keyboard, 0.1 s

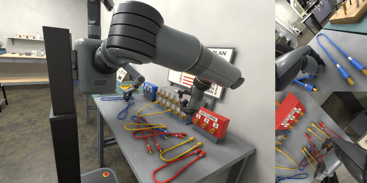R 216 224 573, -48 49 73, 26 87 -42, 29, tips 17 15 108, 27 78 109, 6 44 75, -13 40 67. L -58 443 1128, 1 100 -1, 97 -1 22, 0, tips 16 -43 122, 24 -52 125, 6 -49 123, -14 -44 55. Base. Camera 1279, 2 30 95, 100 -8 0

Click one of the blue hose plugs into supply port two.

L> a1 w12 thumb 0 4 2 index 0 -2 1 middle 0 -1 1
